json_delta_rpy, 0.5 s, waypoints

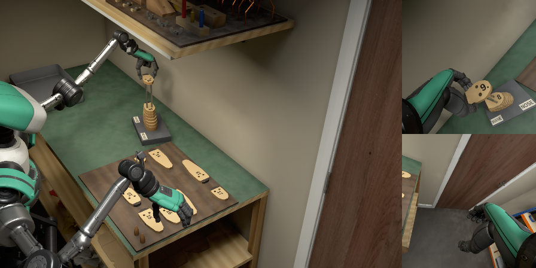R 524 -363 277, 1 0 -100, 98 -21 1, 61, tips 15 9 124, 21 85 126, 4 85 125, -12 86 122, -28 88 109. L 612 555 282, 2 0 -100, -100 -6 -2, 37, tips 16 -18 125, 23 -72 126, 7 -68 126, -10 -43 56, -22 -42 51. Base. Camera 316 -1337 1248, 24 80 -56, 96 -26 3

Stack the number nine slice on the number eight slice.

{"right": {"position": {"x": -0.3, "y": 0.2, "z": 0.2}, "grip": 0.65, "thumb": {"thumb_x": -0.4, "thumb_y": -0.7, "thumb_z": -0.2}, "index": {"index_x": 0.0, "index_y": 0.2, "index_z": 0.0}, "middle": {"middle_x": 0.0, "middle_y": 0.2, "middle_z": 0.0}, "ring": {"ring_x": 0.0, "ring_y": -0.2, "ring_z": 0.0}, "little": {"little_x": 0.0, "little_y": 0.3, "little_z": 0.3}}, "left": {"position": {"x": 2.0, "y": 0.1, "z": -11.5}, "rotation": {"roll": 0.2, "pitch": -0.4, "yaw": 0.0}, "grip": 0.23, "thumb": {"thumb_x": 0.0, "thumb_y": -14.1, "thumb_z": -3.0}, "index": {"index_x": -1.0, "index_y": 8.5, "index_z": -2.0}, "middle": {"middle_x": -0.5, "middle_y": 6.5, "middle_z": -2.0}, "ring": {"ring_x": -0.1, "ring_y": -0.2, "ring_z": -0.3}, "little": {"little_x": 0.6, "little_y": 0.9, "little_z": 0.8}}}
